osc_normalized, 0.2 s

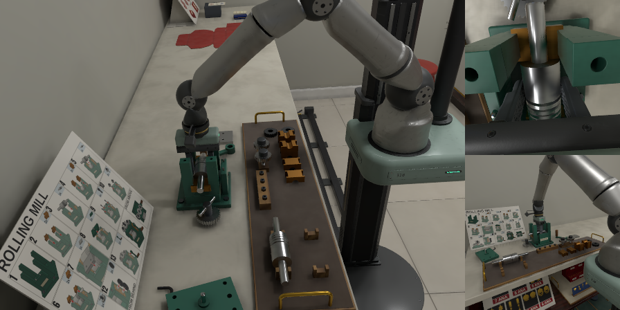R 97 -555 85, 0 0 -100, 0 -100 0, 43. Base. Camera 973 -439 718, -83 -3 -56, 1 100 -7

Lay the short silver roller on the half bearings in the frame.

[-0.001, -0.002, -0.002, 0.000, 0.000, 0.000, 0.41, 0.000, 0.000, 0.000]
